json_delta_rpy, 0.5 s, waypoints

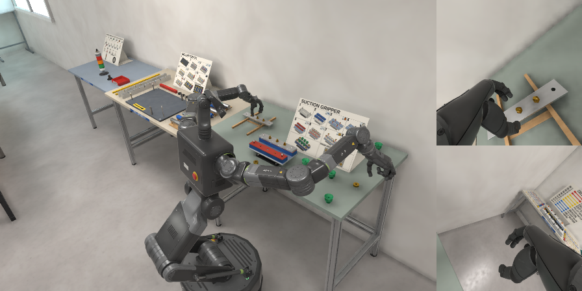R 523 -607 1072, 0 0 -100, 60 -80 0, 46, tips 15 16 124, 23 77 125, 6 78 126, -10 40 66, -22 39 60. L 634 409 918, 0 0 -100, -98 -18 0, 53, tips 15 -13 124, 24 -81 125, 6 -81 126, -10 -40 66, -21 -39 59. Base. Camera -577 -1288 2066, 39 74 -55, 85 -52 -11

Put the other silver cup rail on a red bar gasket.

{"right": {"position": {"x": 0.0, "y": -0.1, "z": -0.1}, "thumb": {"thumb_x": -0.1, "thumb_y": -0.1, "thumb_z": 0.0}, "ring": {"ring_x": 0.0, "ring_y": -0.1, "ring_z": -0.6}, "little": {"little_x": 0.2, "little_y": 0.0, "little_z": 0.0}}, "left": {"position": {"x": 0.9, "y": -3.6, "z": -43.4}, "rotation": {"roll": -0.2, "pitch": 0.3, "yaw": 0.1}, "grip": 0.56, "thumb": {"thumb_x": 0.1, "thumb_y": 0.2, "thumb_z": 0.0}, "index": {"index_x": 0.0, "index_y": -0.2, "index_z": 0.0}, "ring": {"ring_x": -0.1, "ring_y": 0.1, "ring_z": 0.1}, "little": {"little_x": 0.4, "little_y": 0.0, "little_z": 0.1}}}
